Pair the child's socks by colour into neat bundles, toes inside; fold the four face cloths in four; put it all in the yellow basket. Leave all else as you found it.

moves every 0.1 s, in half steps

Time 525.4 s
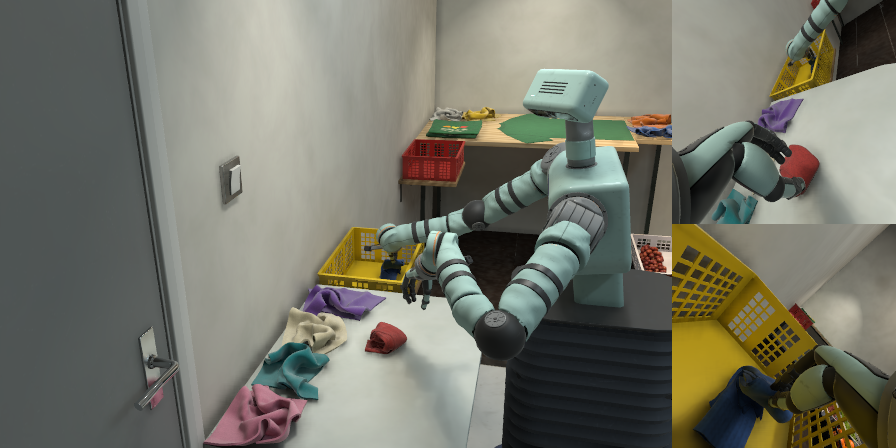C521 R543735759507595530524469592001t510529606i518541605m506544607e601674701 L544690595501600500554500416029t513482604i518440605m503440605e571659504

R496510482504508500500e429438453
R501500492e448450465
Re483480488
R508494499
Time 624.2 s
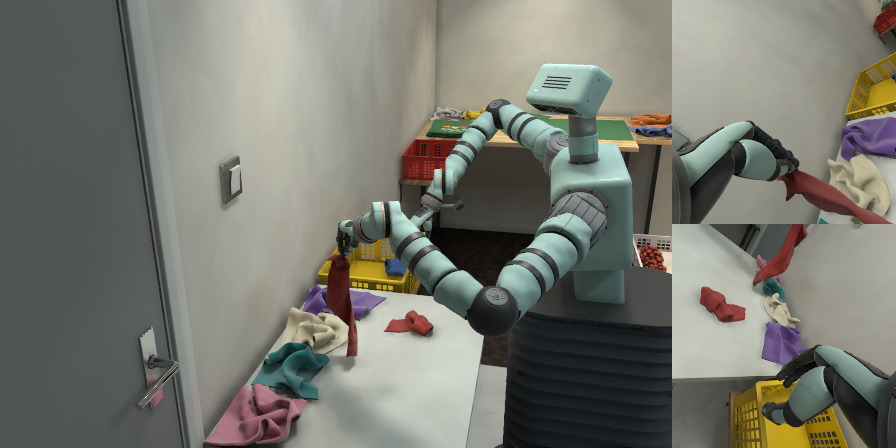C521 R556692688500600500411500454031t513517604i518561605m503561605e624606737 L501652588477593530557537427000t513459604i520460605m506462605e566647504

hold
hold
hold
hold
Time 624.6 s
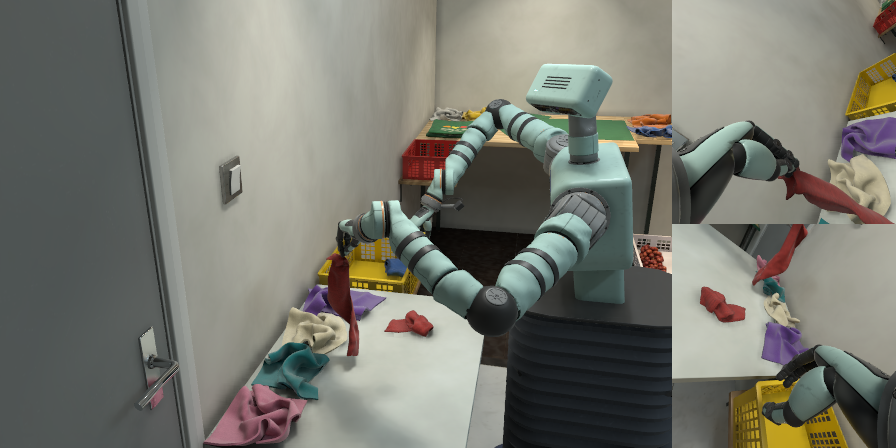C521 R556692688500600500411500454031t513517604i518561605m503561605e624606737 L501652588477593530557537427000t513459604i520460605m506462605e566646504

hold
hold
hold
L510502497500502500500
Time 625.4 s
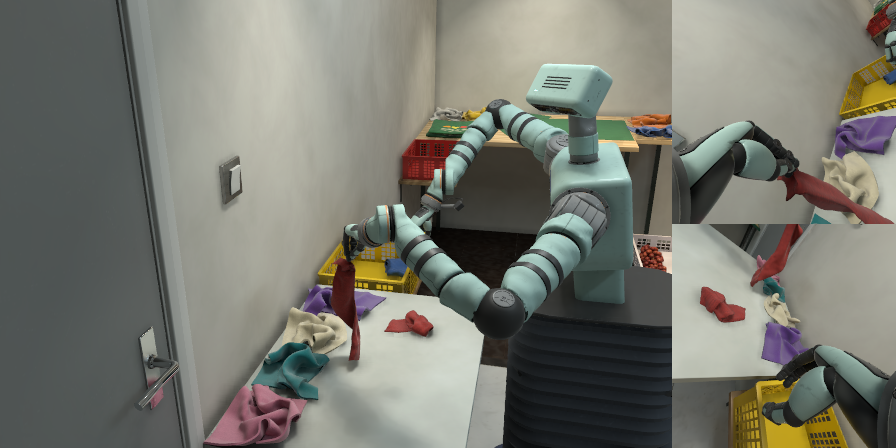C521 R556692688500600500411500454031t513517604i518561605m503561605e624606737 L505655586479593529555536425000t513459604i520460605m506462605e570646501

L530518483496506496500
L529520485496506496500
L527520485496506496500
L526520483496506496500
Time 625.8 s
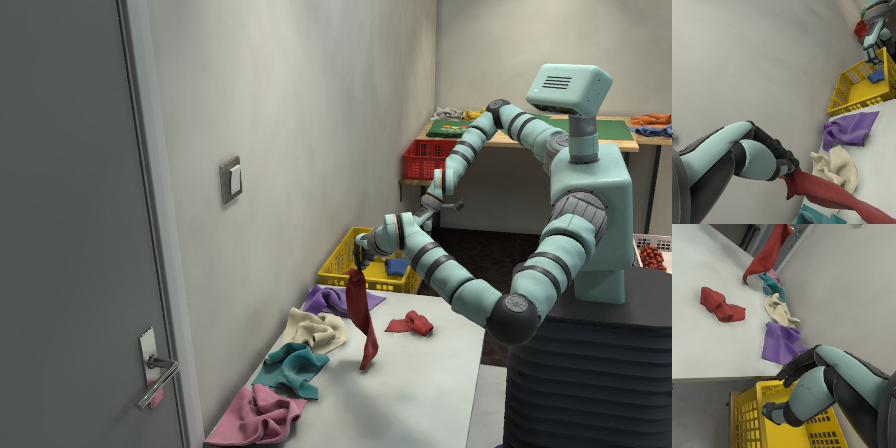C521 R556692688500600500411500454031t513517604i518561605m503561605e624606737 L511660582482595527553532421000t513459604i520460605m506462605e574647498

L526520483498506498500
L527522485496506498500
L525524485496508496500
L523526486496508496500
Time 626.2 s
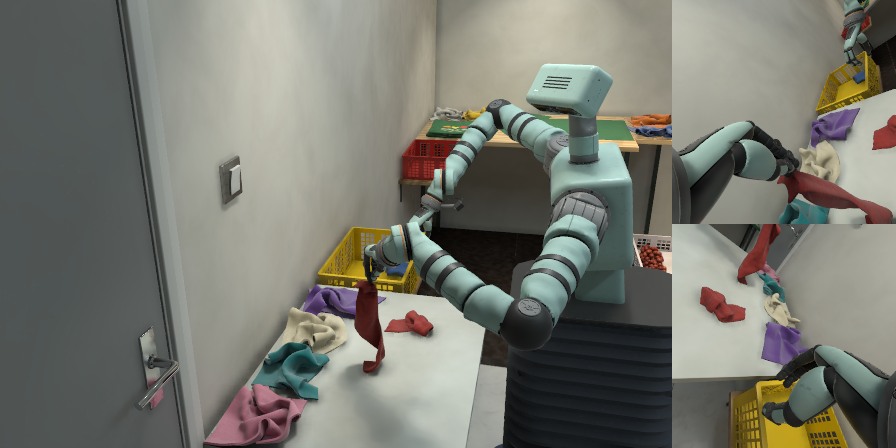C521 R556692688500600500411500454031t513517604i518561605m503561605e624606737 L516665578485596525549529418000t513459604i520460605m506462605e579648494

L523528486496506496500
L520528484496506498500
L520528484496506498500
L521528486496506496500
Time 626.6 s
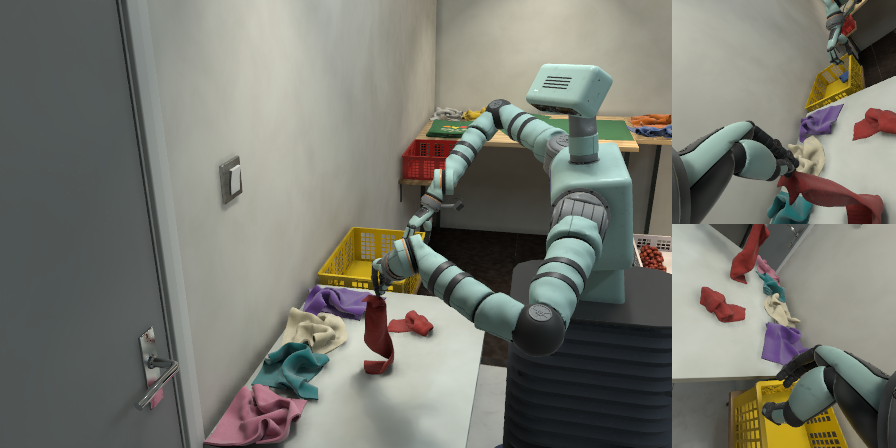C521 R556692688500600500411500454031t513517604i518561605m503561605e624606737 L521672575488597523545526415000t513459604i520460605m505462605e584650492

L521528486496506496500
L520528484496506498500t502483492
L520528484496506498500m499507496
L518528484494506499500
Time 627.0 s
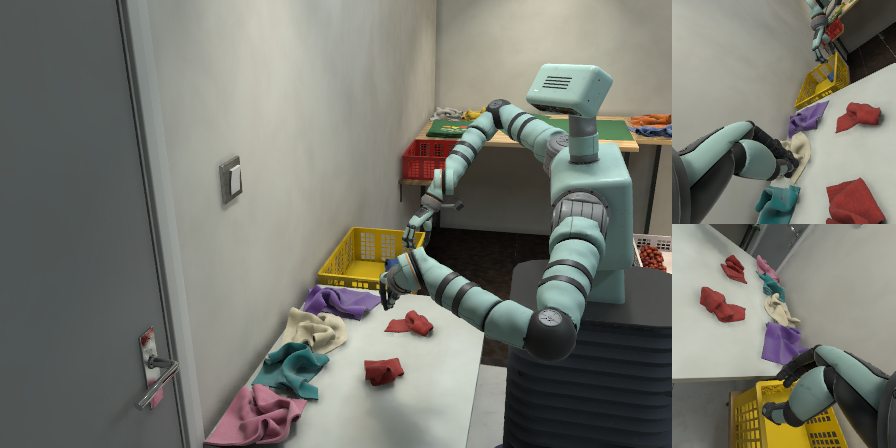C521 R556692688500600500411500454031t513517604i518561605m503561605e624606737 L525679571491597520542522412000t513458603i520460605m505462605e588651490

L518528482494506499500t500505501i498499500m499496500
L518526482496506496500e516514498
L516526482496506496500
L516528482494506499500t502495498i498508497m500500499
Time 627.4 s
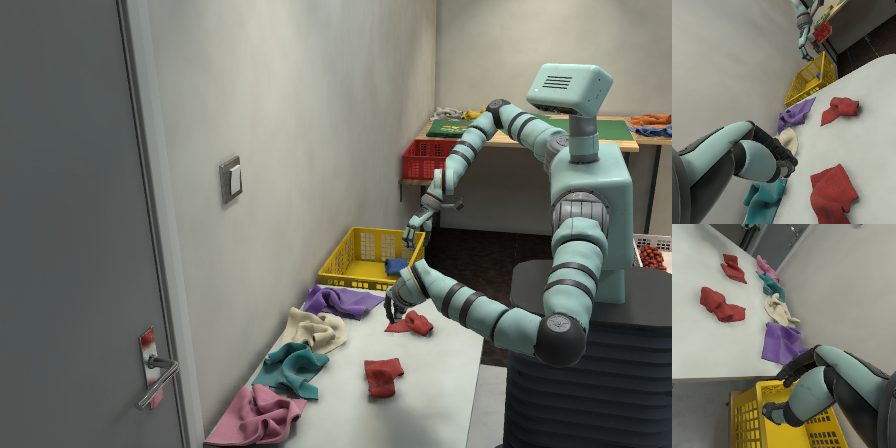C521 R556692688500600500411500454031t513517604i518561605m503561605e624606737 L529686567493598517538518409000t512459603i518456606m504461604e592654489

L516528480494504499500t501497499i499506498m500499500
L516528480496504498500t500501500i500503499m500498501
L516528480496506498500t500502500m500498501
L514528478496506498500
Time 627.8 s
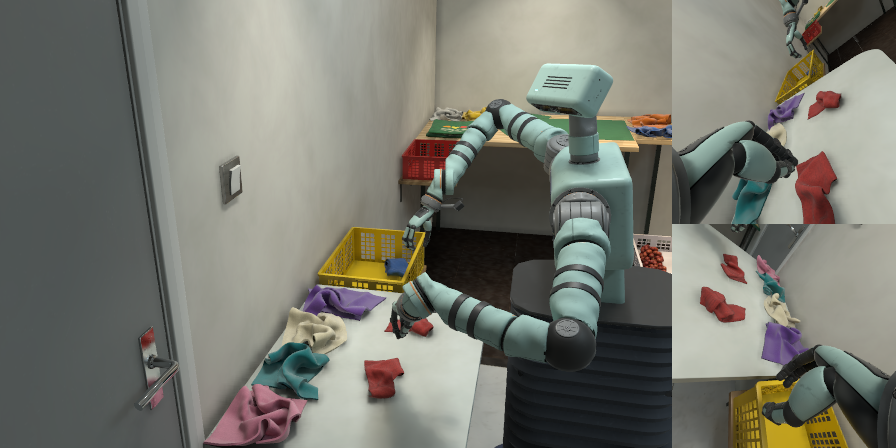C521 R556692688500600500411500454031t513517604i518561605m503561605e624606737 L532693563495599514534515407000t512459603i519456606m503461604e596655488

L514528478494506499500t500502499i500503499m499498501
L516528480494506499500
L516526480496506498500t499502500
L514526478496504498500i500502499
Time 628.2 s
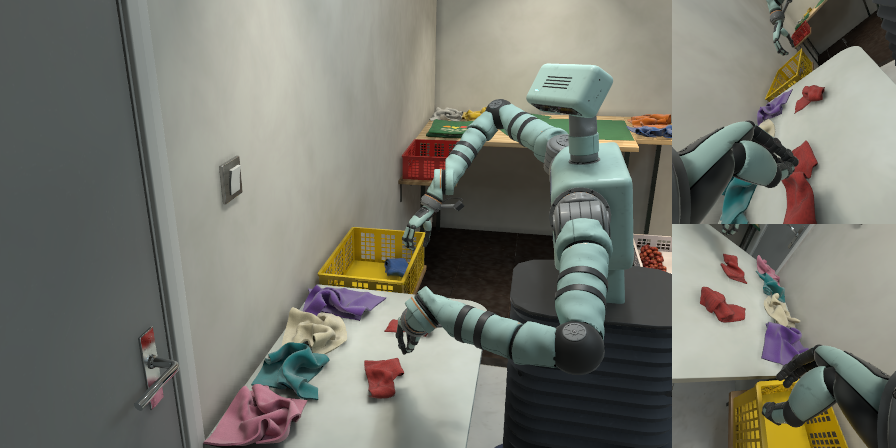C521 R556692688500600500411500454031t513517604i518561605m503561605e624606737 L535700558497599511530511405000t512460602i520457606m503461604e600656488

L514526476496504498500i500501500
L514524476494504499500t499502500
L514524476494504499500
L512524477496504498500
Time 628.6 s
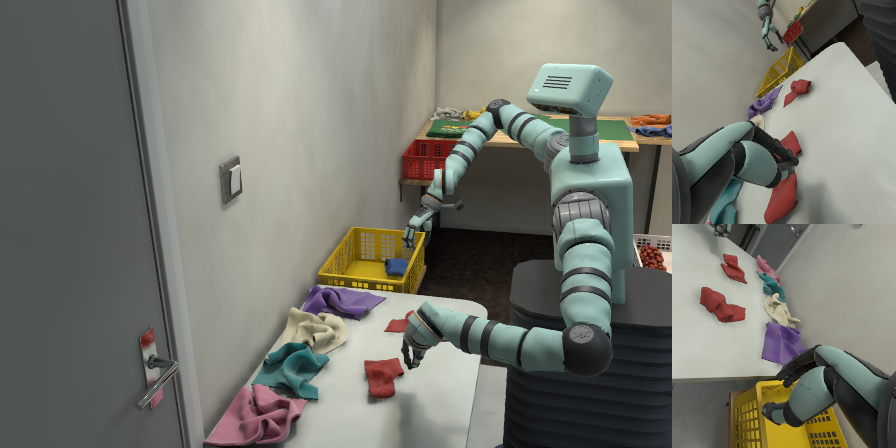C521 R556692688500600500411500454031t513517604i518561605m503561605e624606737 L537707552498600507527507404000t512460601i520457606m503461604e603657487

L511526475496504498500
L511524475
L511524475496502500500
L511524473494504499500
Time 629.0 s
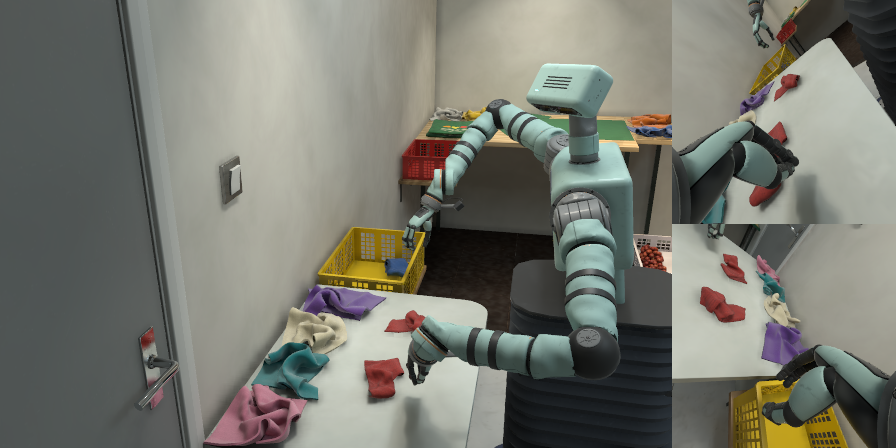C521 R556692688500600500411500454031t513517604i518561605m503561605e624606737 L539713546499600505525505403000t512460601i520457606m503461604e606659487

L511522473
L511520475496502500500m499497502
L510518477496502500500
L506514481496502498500t498502500
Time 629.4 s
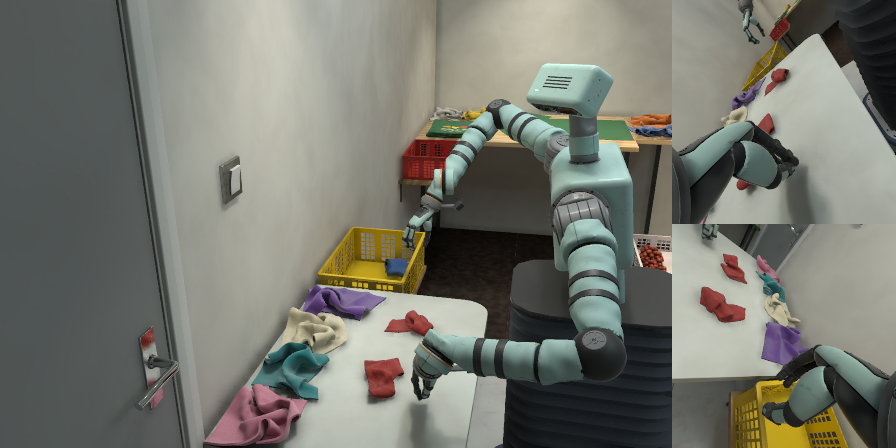C521 R556692688500600500411500454031t513517604i518561605m503561605e624606737 L541718540500600502523502403000t512461601i520457606m502461604e609659487

L505510487
L503504494i501500500
Lm500498501
hold
Li499500500
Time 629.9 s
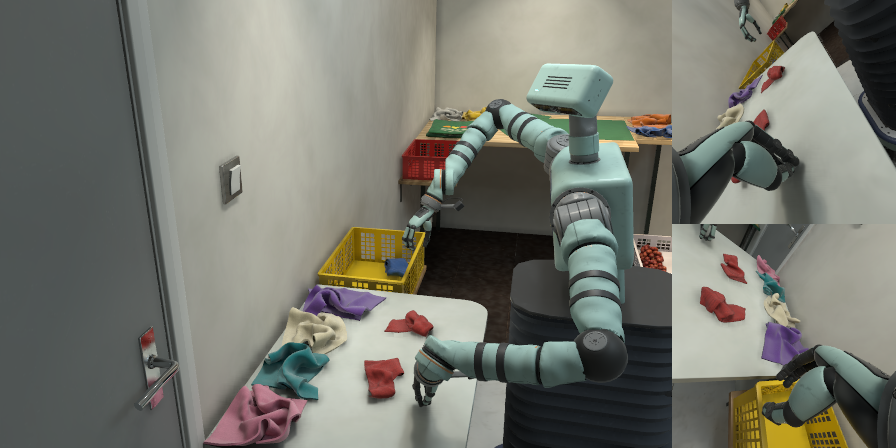C521 R556692688500600500411500454031t513517604i518561605m503561605e624606737 L542720539500600501522500403000t512461601i521458606m503460605e609660487

R502498498t500497500i500503500m500503500 L502496500
R499498486500504500500 L502492500t498508501i500495501m499494501
R493498475500506500500 L502486500t498519503i501485503m499482503
R490498461500508502500 L500482500t498526501i500477501m499479501
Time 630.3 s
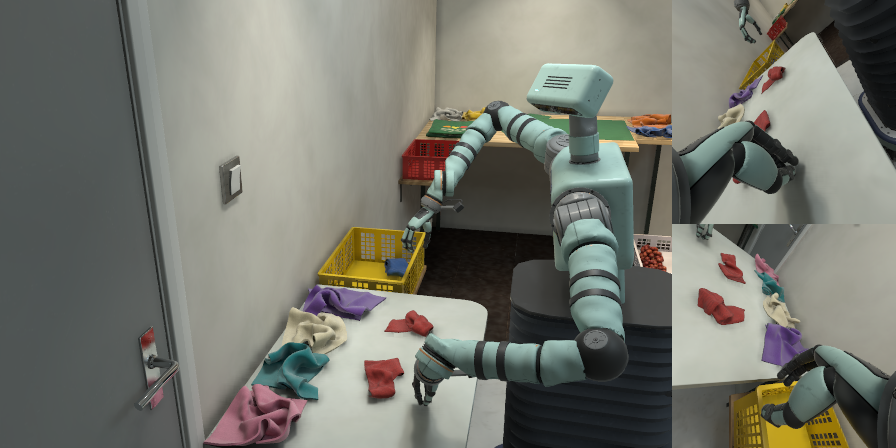C521 R555692685500600500410500456036t513515604i518564605m503564605e622608736 L542719538500600500522500403003t510468602i520453607m502453606e609659486

R487498449500510502500 L498480500t500520500i501480500m501483499
R484500441500512502500 L496478500t501511500i499488499
R483502435500514502500 L494478503t501504501i499496499
R483502433498514502500 L494478503t501500501i498500499
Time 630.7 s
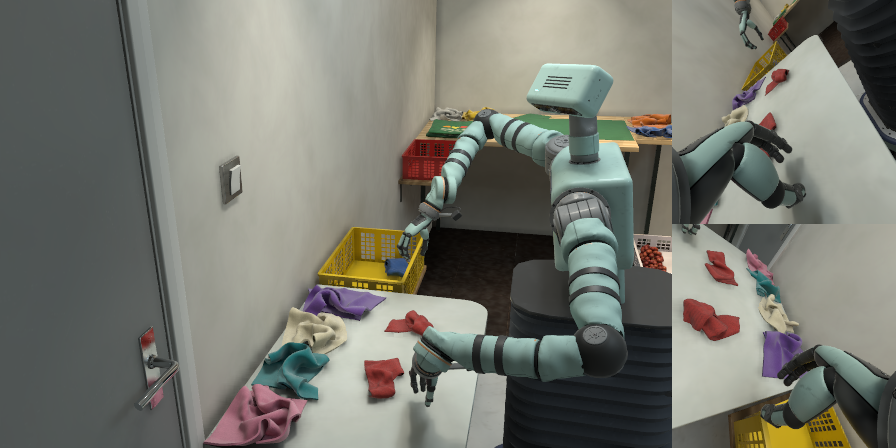C521 R551693672500600500406500465037t513514604i518564605m503564605e612614732 L541715539500600500522500403040t511488603i520434607m503436605e608656485

R483502435498514502500 L492478503t501499501
R483504435500514502500e443520458 L490480503
R483506435500512502500 L490482503500502500500
R481506436500512502500 L486482503500506502500t501499500m501500500
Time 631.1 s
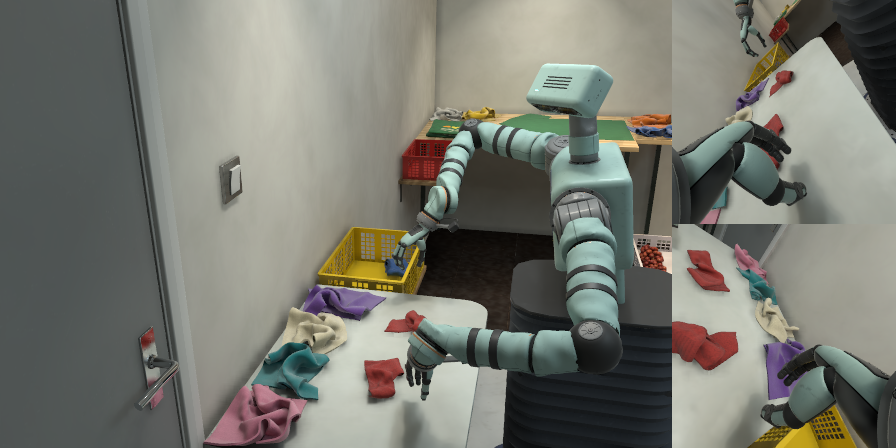C521 R546694657499600500403499475037t513514604i518564605m503564605e600619724 L538711539500600500522500402039t511487604i519435606m503436605e605654485

R481508438500514502500 L483482506502510502500i499501499
R483512437500516502500 L479482508502510500500
R482516440500514502500 L473482511500510500500
R482518440500514502500e459524436 L467484512502510502500
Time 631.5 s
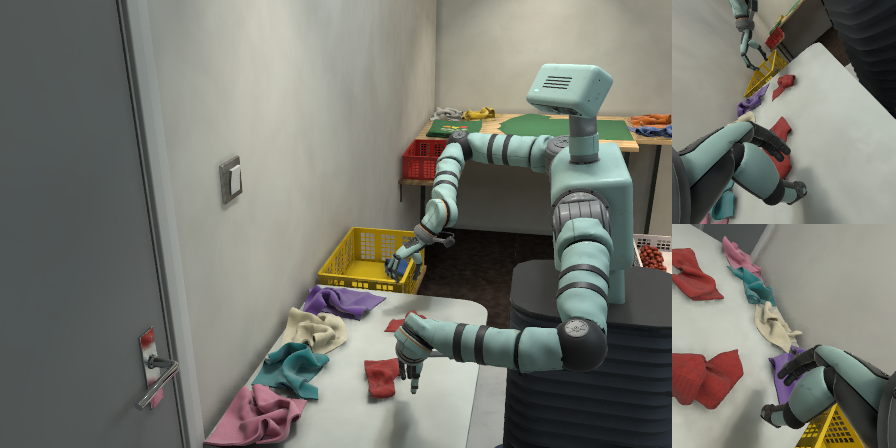C521 R541698643498600501401498486037t513514604i518564605m503564605e589625711 L533708541500600501514501401038t512486604i518436605m504436605e599654487

R482518440498514502500e463524434 L463484512502510502500
R482518444498512502500e469526439 L465486512500510500500
R485518451500512502500 L467488514500508500500
R488514463500510502500 L473490511502506502500
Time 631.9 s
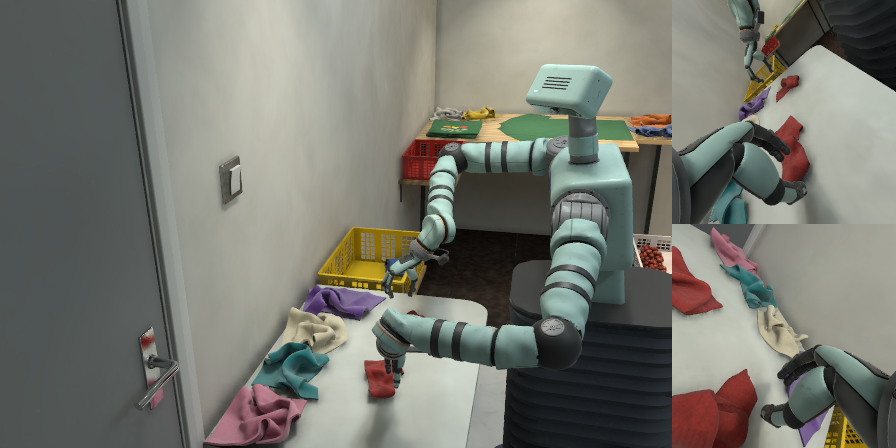C521 R537703630498600501400498496037t513514604i518564605m503564605e582630697 L524706543501600502507502400038t512486604i518436605m504436605e590655491

R493510473500506502500 L481490508502504502500
R499504486 L493494507
R502498496
L502496502
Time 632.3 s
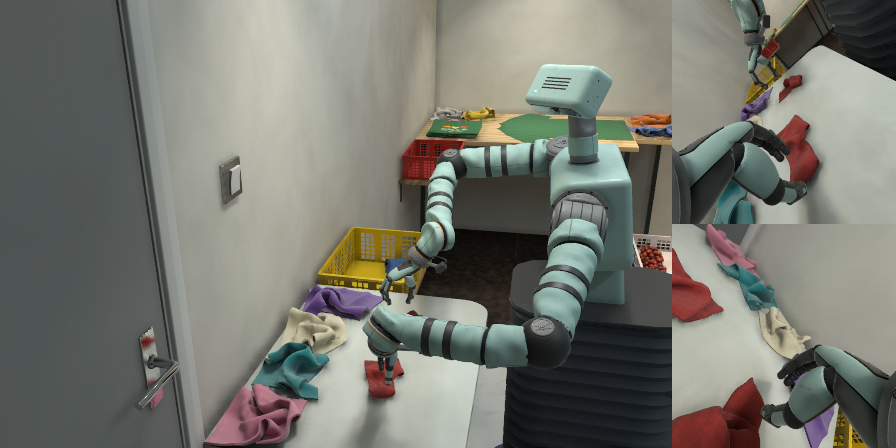C521 R535704626497600501400497499037t513514604i518564605m503564605e581632693 L521705544500600503505503400038t512486604i518436605m504436605e587656493

hold
hold
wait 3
R500498502
hold
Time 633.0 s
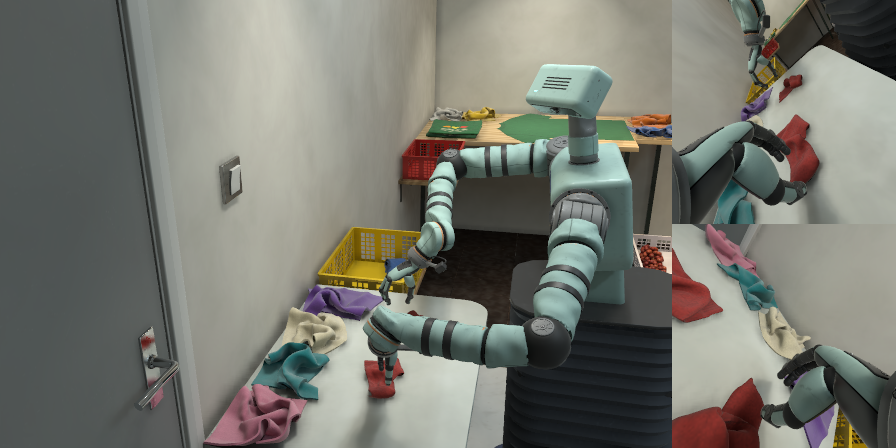C521 R535705626497600501400497499037t513514604i518564605m503564605e581632693 L521705544500600503505503400038t512486604i518436605m504436605e587656493

hold
R504496500
R502500500t500503500i500498500m500499500 L500500504t501498500i500501500m500501500
R500508502t501509499i500494499m500497499 L499508510t501492499i500505499m500503499
R498518504t500503500i500498500m500499500 L498516516498502500500t501498500i500502500m500501500
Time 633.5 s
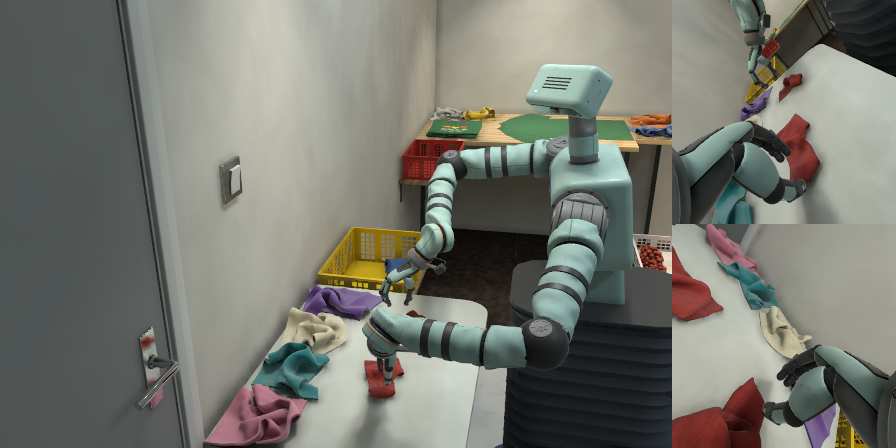C521 R535706626497600501400497499029t513519604i518560605m503562605e581633692 L521707545500600503505503400031t513482604i518439605m504437605e586657494

R494528505t500509499i500494499m500496500 L494522521t500501500i500499500
R494534505t499497501i500502501m500500501 L492530521t500503501
R498538504i500502500 L494536521
R500540502 L496536517
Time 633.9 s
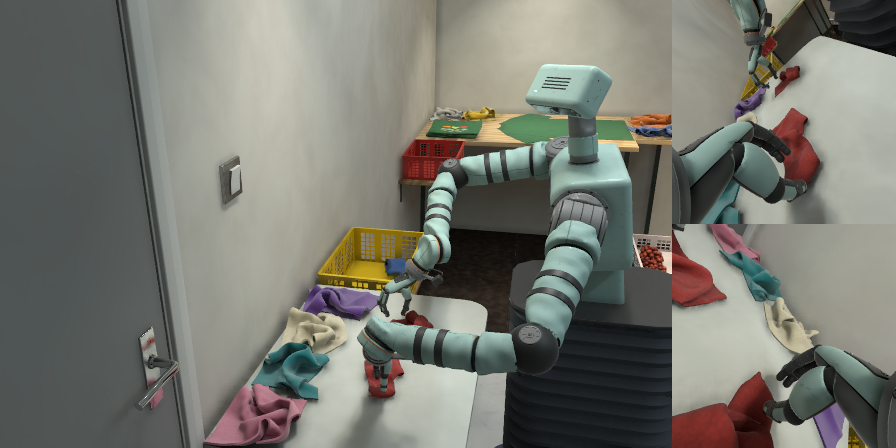C521 R533715627497600501400497499030t512518605i518561605m503561606e581639691 L519715550500600503504503400035t513484604i518437605m504437605e584662498

R502536502e503524488 L499534512
R502530502e503518490 L501530508
R502524500e503518492 L500524504
R504516502e501514494 L502514504
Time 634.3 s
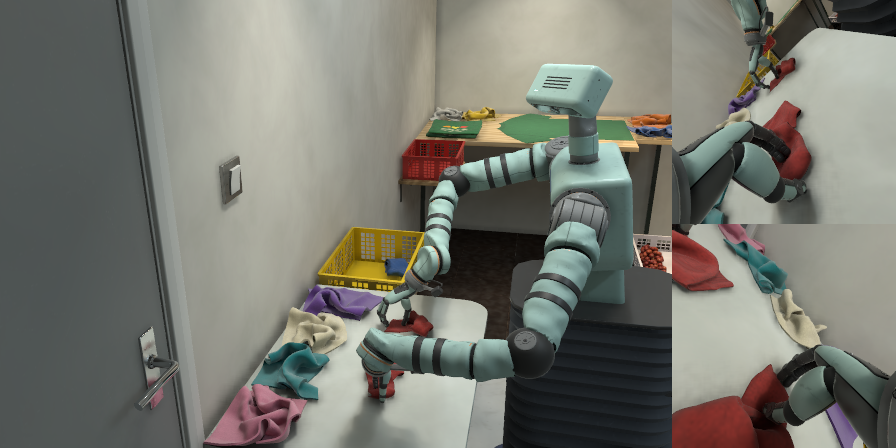C521 R533722627497600501400497499032t512517605i518562605m503562606e582644689 L518722551500600503504503400035t513485605i518437605m504437605e583666501

R502504502 L502504502
Rt501499500
hold
hold
Rt501504500i500496500m500494499 Lt500494500i500504500m500505500
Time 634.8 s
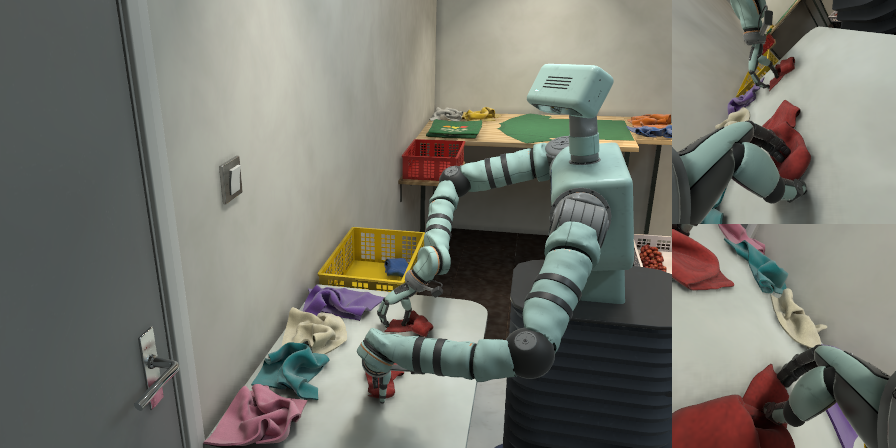C521 R533722627498600501400498499031t512518604i518562605m503562606e582644689 L518722551500600502504502400035t513485605i518437605m504437605e583667502

hold
Ri500496500m500495500 Li500504500m500505500
Rt500504500i500496500m500495500 Lt500495500i500504500m500505500
Rt500504500i500496500 Lt500495500i500504500m500505500
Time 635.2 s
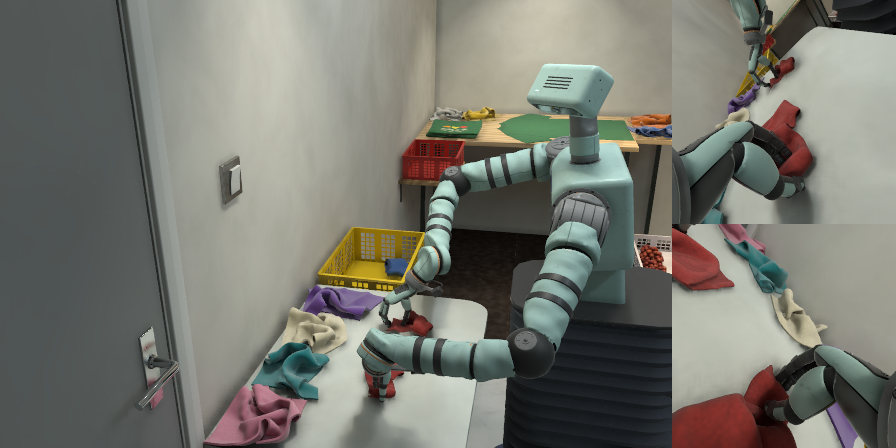C521 R533722627498600501400498499022t512520604i518556605m504554605e582644689 L518722551500600502504502400025t513480605i518442605m504444605e583667502

Ri500496500m500495500 Lt500494500i500504500m500505500
Rt501504500i500496500m500495500 Lt500494499i500504500m500505500
Rt501505500i500496500m500495500 Lt500494499i500504500m500505500
Ri500496500m500495500 Lt500494499i500504500m500505500
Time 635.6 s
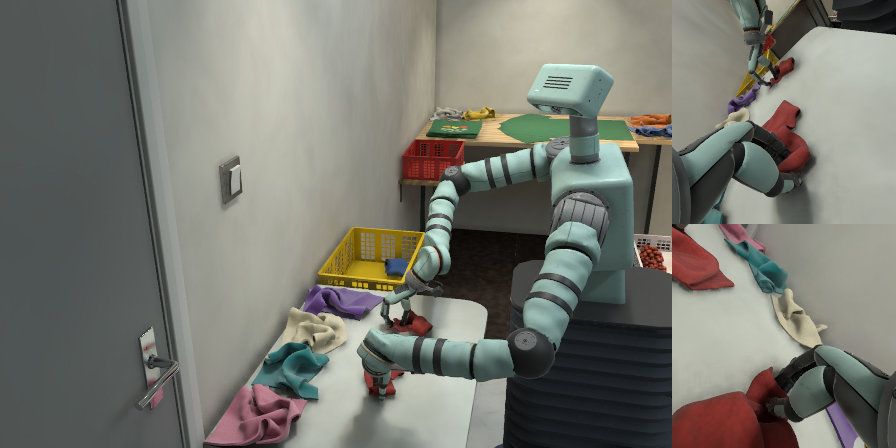C521 R533722627498600501400498499013t512524604i517551605m504548605e582644689 L518722551500600503504503400013t513475604i517447605m504450605e583667502

Rt500505500i500496500m500495500 Lt500496500i500504500m500504500
Rt500505500i500495500m500495500 Lt500497500i500504500m500504500
Rt500505500i500495500m500495500 Lt500496500i500504500m500504500
Rt500505500i500495500m500495500 Lt500496500i500504500m500504500
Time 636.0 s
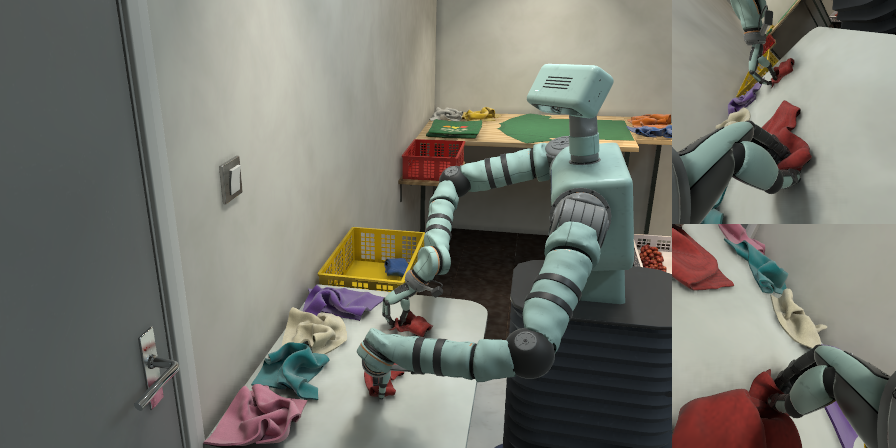C521 R533722627497600501400497499004t512528605i518546606m503543606e582644689 L518722551500600503504503400005t513471604i517452605m504455605e583667502

Rt501505500i500495500m500494500 Lt500496500i500504500m500504500
Rt501501500i500494499 Lt500495500i500505500m500504500
Ri500493498 L502500500t500494500i500505500m500504500
Rt501509498i500495498m500496498 Lt500493499i500506499m500505500
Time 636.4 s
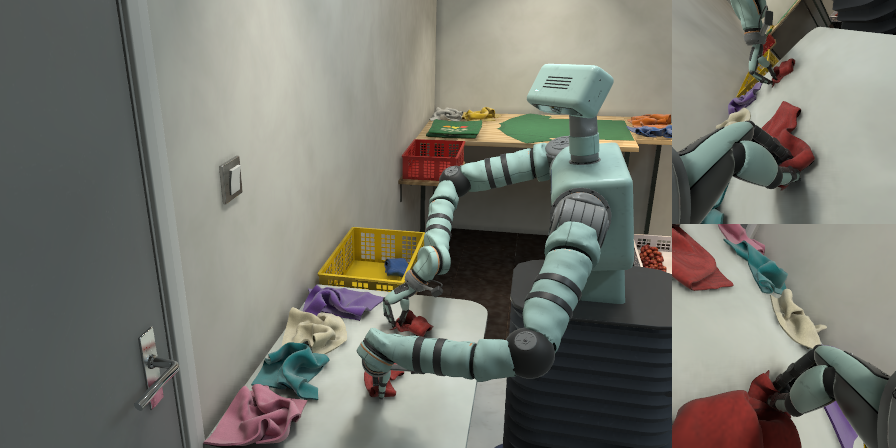C521 R533722627497600501400497499001t512527605i518543606m503540607e582644689 L518721551500600503504503400001t513470606i518455606m504458606e583667502

Rt502517495i499491496m501494496 Lt500497499i500507498m500501500
Rt503524491i498487494m501492495 Lt500490497i500506498m500502499
Rt503525490i498486493m501491494 Lt501482494i499510496m500505497
Lt502474490i498514494m501507496
Ri497487494 Lt503474489i498515493m501508496
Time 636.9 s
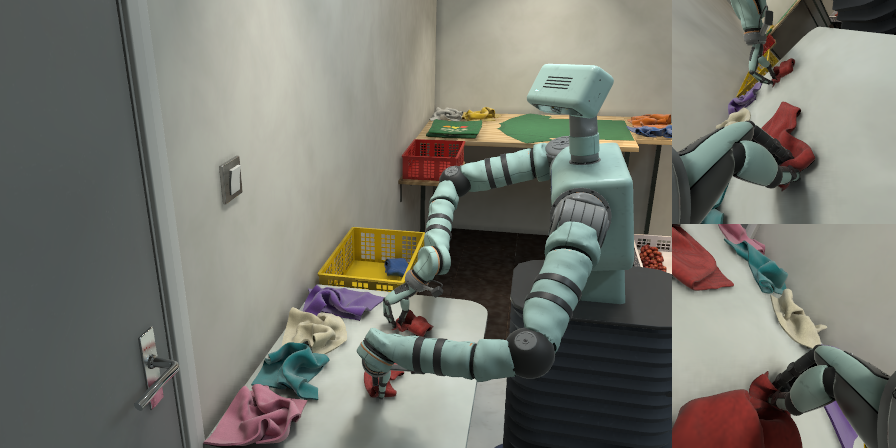C521 R533722627497600501400497499000t512529605i518542605m505541607e582644689 L518721551500600503504503400000t513470606i519457606m503458605e583667502

hold
hold
hold
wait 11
R502494500 L502492500
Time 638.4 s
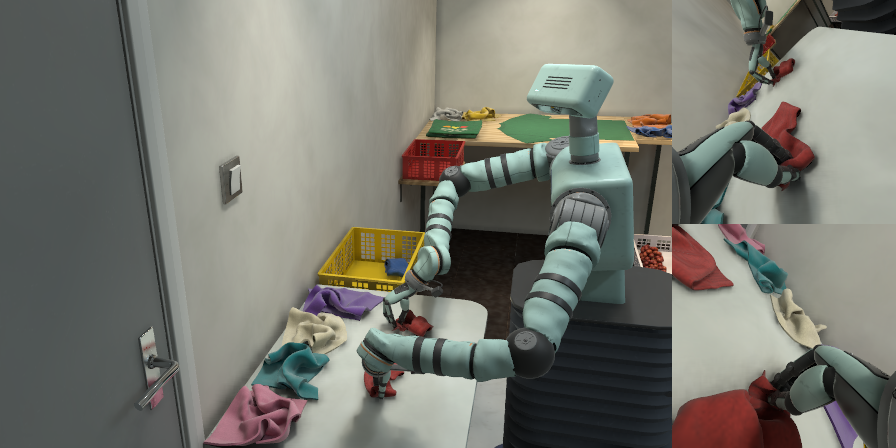C521 R533722627497600501400497499000t513529605i521541605m505542607e582644689 L518721551500600503504503400000t513469606i517457606m504458606e583667502

R502484500 L502482500
R502472502 L502472500
R504462502 L504462502
R504456502 L504456502
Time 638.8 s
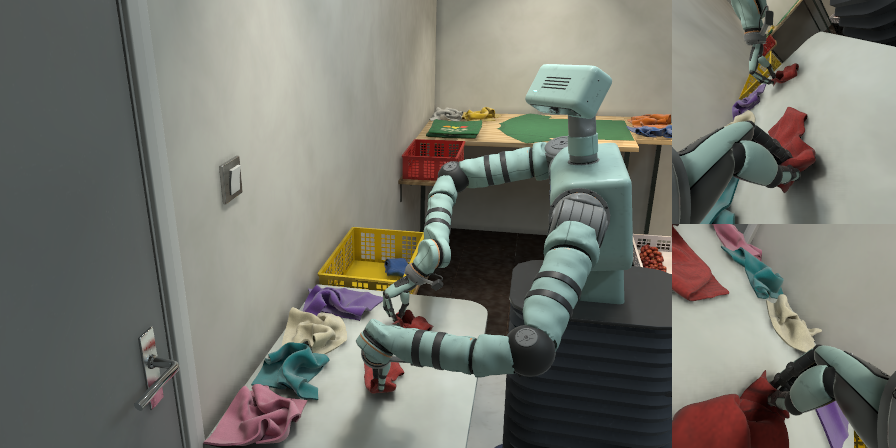C521 R533716627497600501400497499000t513529605i521541605m505541607e582641691 L518715551500600502504502400000t513469606i517457606m504458606e583664500

R502454502 L502454500
R502458500 L502456502
R500462502e496470502 L502460502
R502468502 L502468500
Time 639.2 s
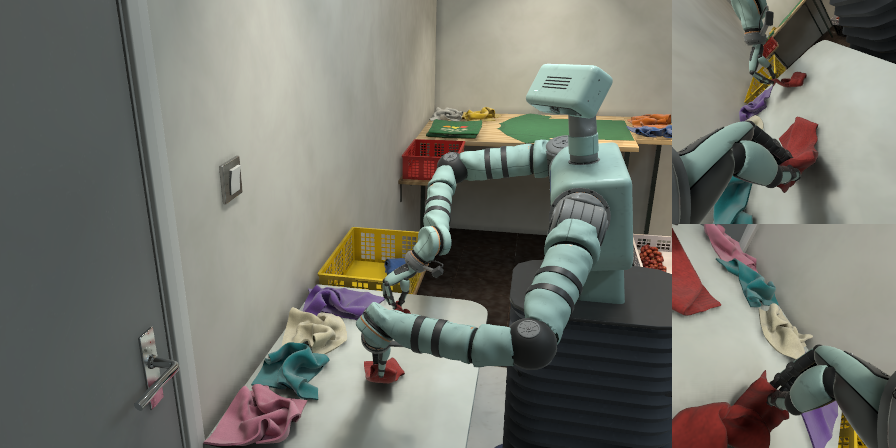C521 R533707627497600501400497499000t513529605i521541605m505541607e581634692 L518706551500600502504502400000t513469606i517457606m504458606e583659497

R502476500 L502476500
R502486500 L502486502
hold
hold
hold
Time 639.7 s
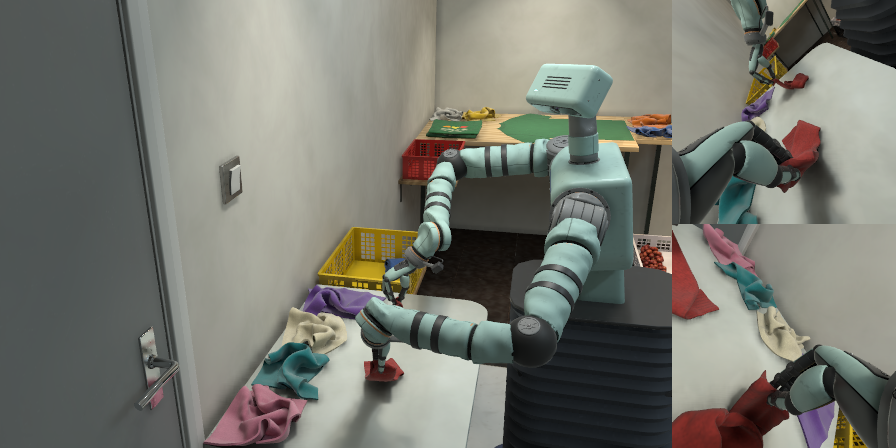C521 R533705627497600501400497499000t513529605i521541605m505541607e581632693 L518705551500600503504503400000t513469606i517457606m504458606e582657496

hold
hold
R505484506498500502500 L502484504502498500500
R505472510498498504500 L501470506504496502500
R503460512501498506500 L499460510506494501500
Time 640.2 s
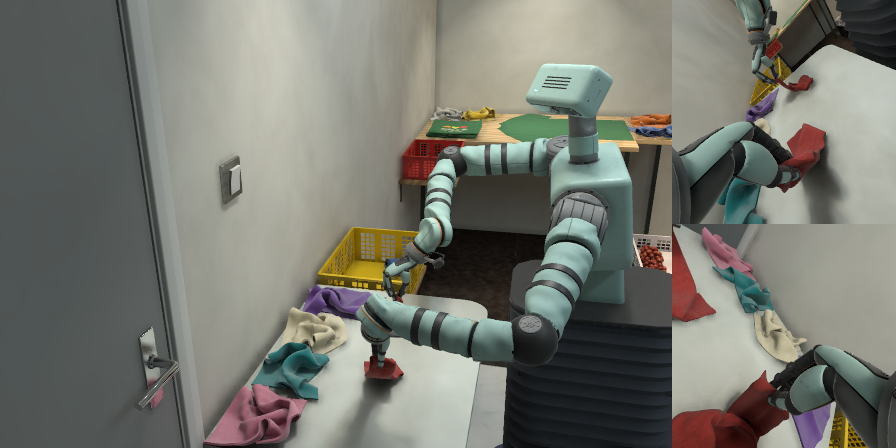C521 R533701628495600500400495498000t513529605i521541605m505541607e581631694 L518701552499600505507505400000t513469606i517457606m504458606e582656496

R505450514501498508500 L499450514508494501500
R506442515499496508500 L497442514508492501500
R504438516499496508500e508460523 L496438515508490501500
R504438516499496508500e510458521 L496436517510492501500e494488499
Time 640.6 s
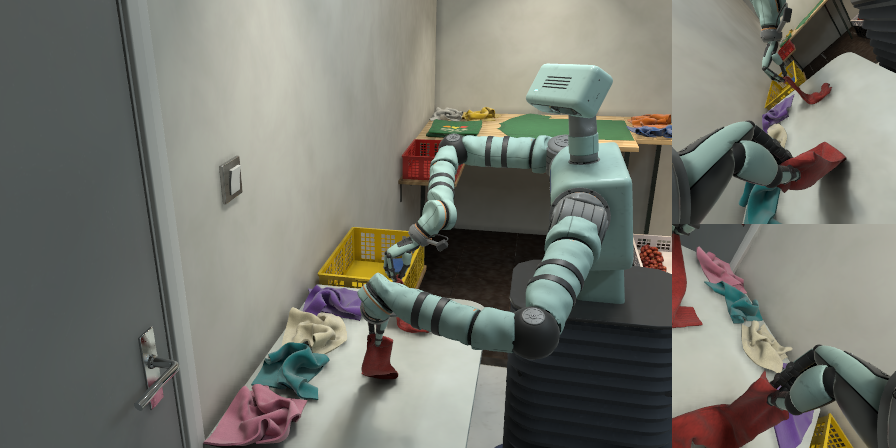C521 R534688631488599500401488496000t513529605i521541605m505541607e583623700 L517688555498599511513511401000t513469606i517457606m504458606e582652494

R504436516499494510500 L496436517510492501500
R504436516499496510500 L496436517510492501500
R502436518499496510500 L496436515512490503500
R502436516499496512500 L496436515512490503500
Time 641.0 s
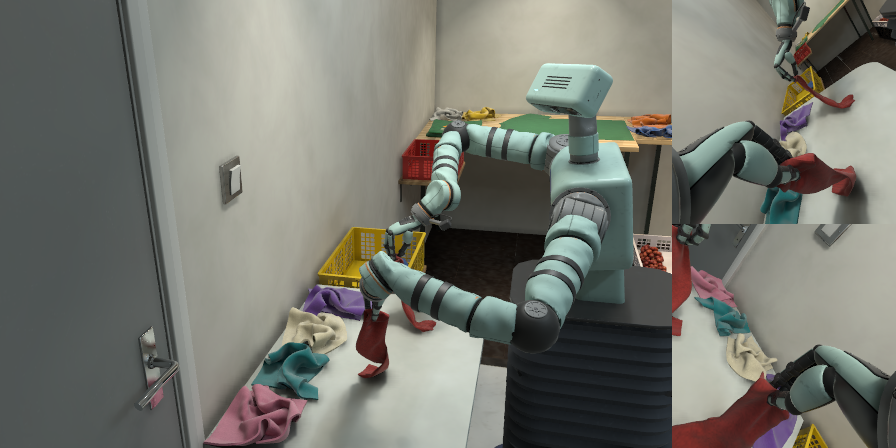C521 R533674635480598498402480492000t513530605i521541605m505541607e587615706 L515674559496598519520520404000t513469605i517457606m504458606e581648493

R504436516499496514500 L496436515514490503500
R502436516499494514500 L494438515515490504500
R502436516497494514500e520468520 L496438515515492504500
R500436516497496514500 L494436517515492504500
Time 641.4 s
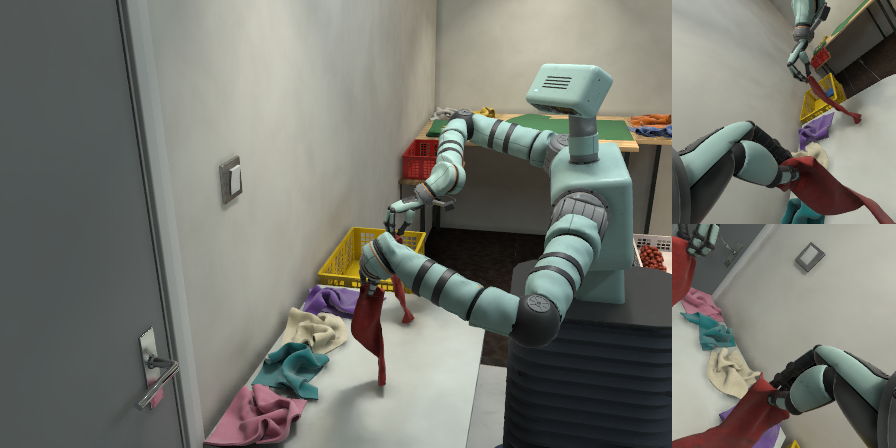C521 R533660638469595496406469489000t513530605i521541605m505541607e591608711 L513661563492595529526531408000t513469605i517456606m504458606e581645492

R500434516497496514500 L494438515515490504500
R500434516497496514500 L494438515515490504500
R500438516497496514500 L494438515515490504500
R499442514497494514500 L494442515513490505500
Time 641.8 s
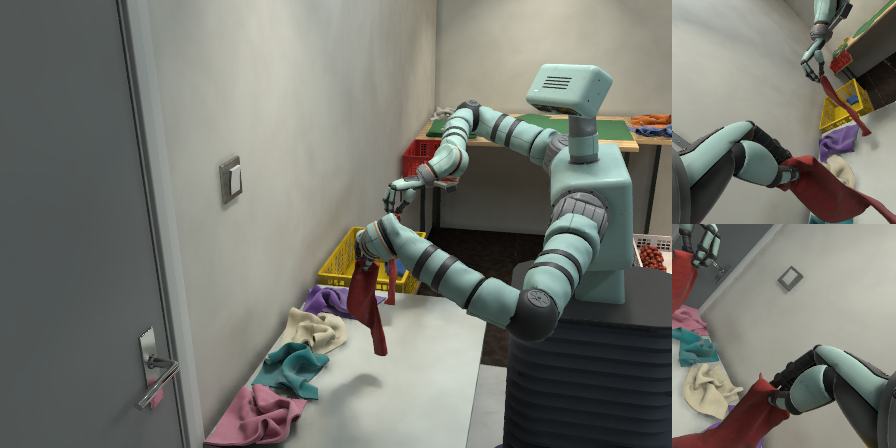C521 R532647641459591493410459486000t513530605i521541605m505541607e596603716 L511647566486591538531541414000t512469605i517456606m504458606e580642492

R499448512499496512500m499489494 L495450513511492505500
R499458510499498508500 L497460510510494503500
R499468508499498506500i495487494 L497468506508496503500
R500482504 L498482504
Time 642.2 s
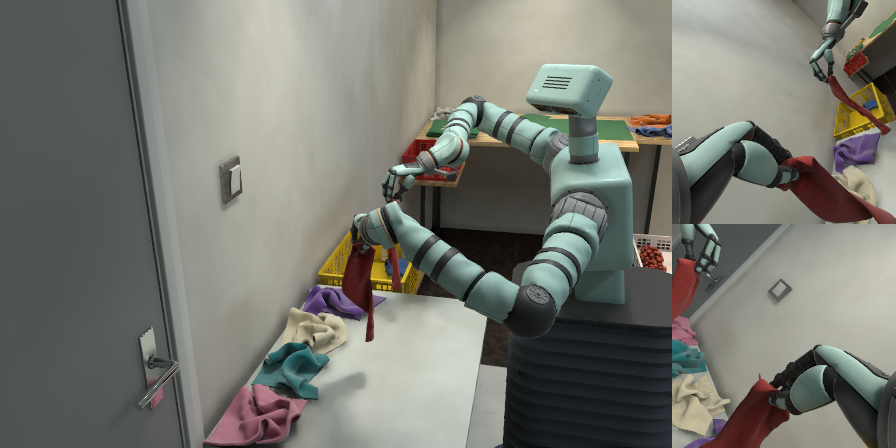C521 R531638643454589492413454484000t512530605i520541605m504541606e600600719 L509639568482588544534547419000t512469605i517456606m504458606e579640493

R502492502500500502500 L502494502
hold
L504496502
hold
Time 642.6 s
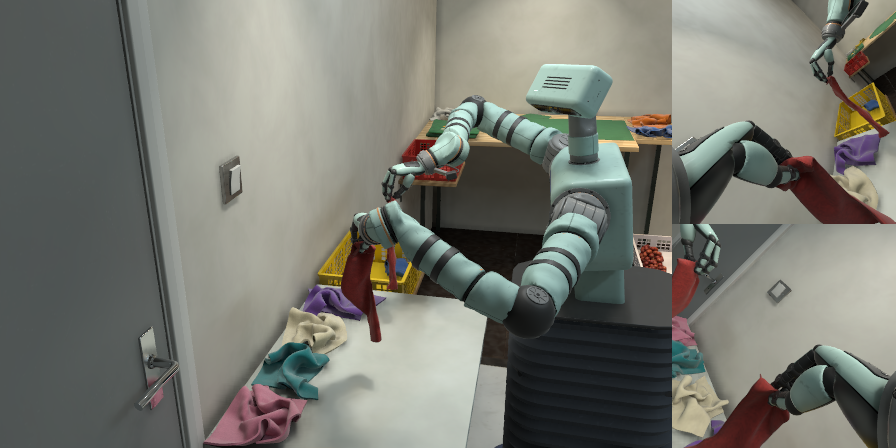C521 R531638643454588492413453484000t512530605i519542605m504541606e600600719 L509639568482588544534547419000t512469605i517456606m504458606e579640493

R504498502
hold
hold
hold
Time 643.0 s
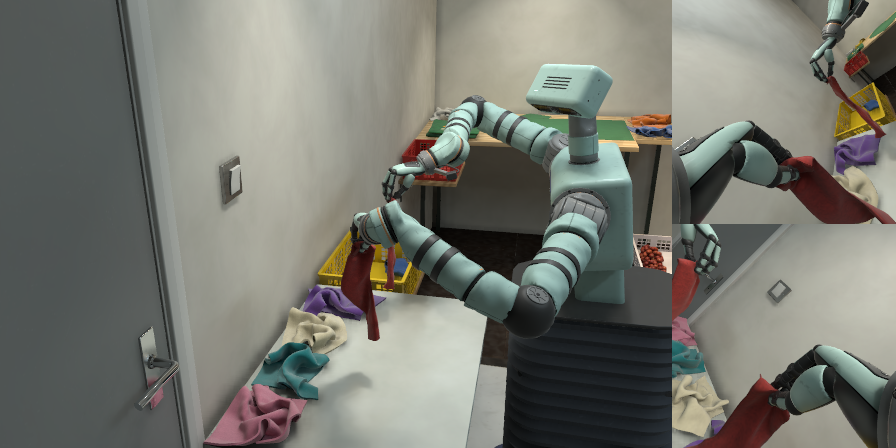C521 R531638643454588492413453484000t512530605i519542605m504541606e600600719 L509639568482588544534547419000t512469605i517456606m504458606e579640493

hold
hold
hold
hold
